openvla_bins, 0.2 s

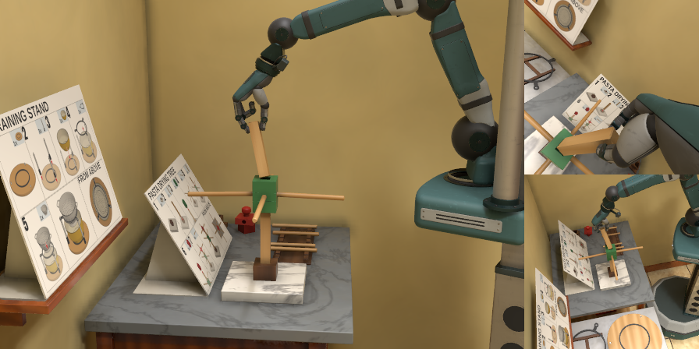R -18 -118 1778, 21 94 25, -97 18 14, 10, tips 16 30 124, 15 65 125, 7 45 64. Base. Camera 754, 0 -97 -26

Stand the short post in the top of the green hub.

128 131 128 128 128 128 0 128 128 128 128 128 128 128 128 128 128 128 128
